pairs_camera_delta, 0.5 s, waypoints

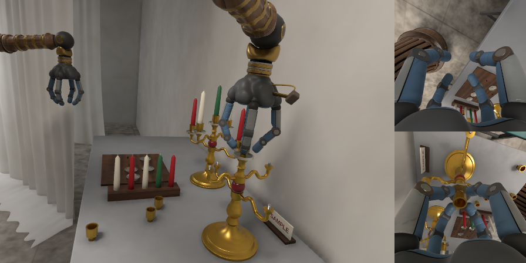R 127 34 639, -13 96 26, -97 -18 16, 39, tips 0 -29 178, 29 0 178, 0 29 178, -30 0 179. L -649 -151 1192, -11 97 24, -5 -24 97, 59, tips 0 40 179, 39 0 179, 0 -39 179, -39 0 179. Camera 468, 11 -97 -24

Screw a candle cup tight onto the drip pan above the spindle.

R: position x=-1 y=+0 z=+0 rotation rx=+0.0 ry=+0.4 rz=+0.1 grip=-8 thumb thumb_x=+0 thumb_y=+4 thumb_z=+0 index index_x=-4 index_y=+0 index_z=+0 middle middle_x=+0 middle_y=-4 middle_z=+0 ring ring_x=+5 ring_y=+0 ring_z=+0 | L: position x=+0 y=+0 z=+0 rotation rx=-0.1 ry=+0.0 rz=-0.1 grip=-1 thumb thumb_x=+0 thumb_y=+1 thumb_z=+0 index index_x=+0 index_y=+0 index_z=+0 middle middle_x=+0 middle_y=+0 middle_z=+0 ring ring_x=+0 ring_y=+0 ring_z=+0
